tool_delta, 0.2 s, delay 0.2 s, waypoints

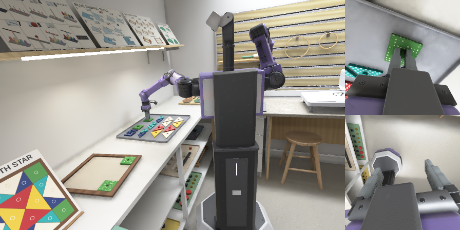R 693 241 1475, 0 100 0, 99 0 -11, 94. L -274 535 1585, 0 100 0, 26 0 96, 13. Base. Camera 564, -3 32 95, 99 11 0

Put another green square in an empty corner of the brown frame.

R499500500 L497490470501500500488 B500500500
